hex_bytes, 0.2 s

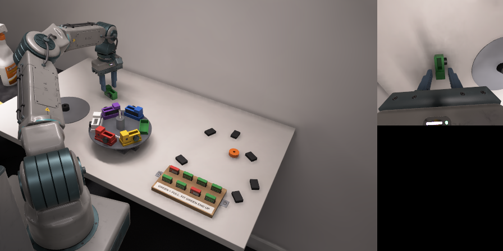R -264 715 1160, 0 100 -1, -70 -1 -72, 39. Camera 759, 5 61 79, 100 -8 0

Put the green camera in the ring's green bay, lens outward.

8047FC853800800800A4E
